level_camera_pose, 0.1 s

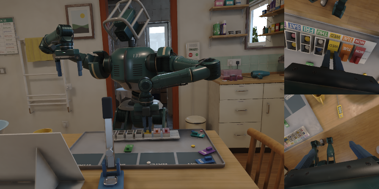R -370 79 1041, 0 100 0, -96 0 29, 110. L 8 340 898, 1 100 0, 100 -1 -6, 11. Base. Camera 1191, -1 19 98, 100 5 0
R407520510500600500404500529110 L502585474501600500600499494011 B500500500

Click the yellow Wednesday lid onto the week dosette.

L502584475500600500600500494000
